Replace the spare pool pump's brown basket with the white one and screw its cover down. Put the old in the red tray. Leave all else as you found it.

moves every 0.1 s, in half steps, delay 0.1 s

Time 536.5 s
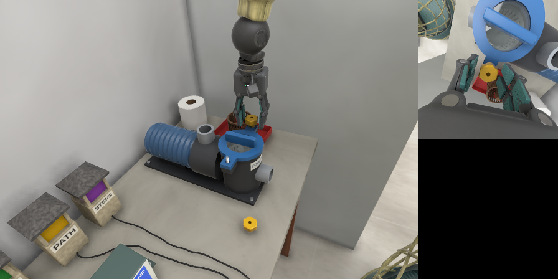C538 R519601399501600500404501526051e548427407

R501500498500392500500
R500500500500396500500
R500498500500416500500e530522570
R501498498500440500500
R501498498500468500500
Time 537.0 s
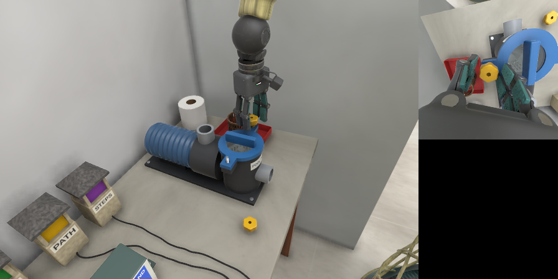C538 R519601399500600500420500440051e555432425

hold
R499500497
R501500498500502500460
R502500501500500500460
R500500500500500500460
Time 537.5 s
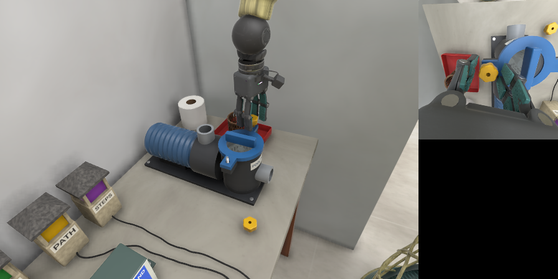C538 R519601399500600500426500433045e557433428

R501498498500500500464
hold
hold
R503500499500506500500
R503500499500528500500
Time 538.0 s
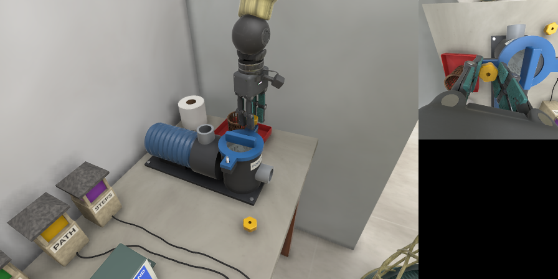C538 R519601399500600500425500434033e557433427

R503500499500554500500
R503500499500582500500
R501500498500602500500
R501500498500610500500
R503500499502610501500
